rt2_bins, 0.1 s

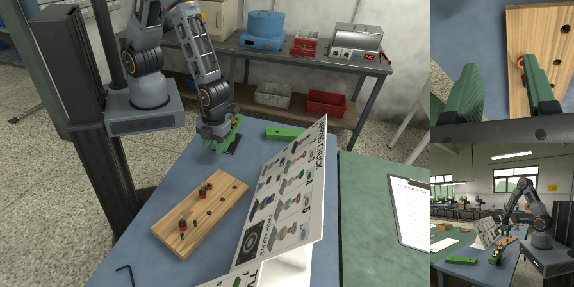R 238 -307 141, 1 1 -100, 68 -74 0, 42. Base. Camera 80 -898 645, 21 75 -63, 97 -26 1

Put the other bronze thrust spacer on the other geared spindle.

0 121 113 125 128 128 121 142 128 128 128
